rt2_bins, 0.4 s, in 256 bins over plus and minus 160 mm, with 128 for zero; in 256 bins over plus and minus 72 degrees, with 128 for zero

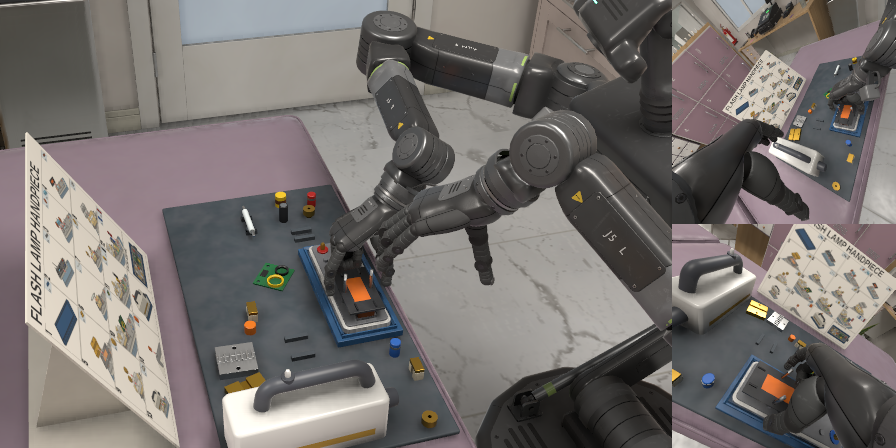R 525 -88 66, 1 13 -99, 100 -4 1, 52, tips 14 1 125, 15 91 126, 7 44 67, -10 40 59, -22 40 54. L 522 148 291, 0 0 -100, -77 64 0, 96, tips 15 12 123, 21 -106 124, 4 -106 125, -13 -107 122, -28 -104 102. Camera 922 867 950, -28 -75 -60, -94 33 3

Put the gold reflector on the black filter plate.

0 154 144 165 125 127 132 107 128 129 128 128 128 128 128 127 132 128 127 129 129 127 130 128 128 128 128 128 128 0 128 128 128 128 128 128 128 128 128 128 128 128 128 128 128
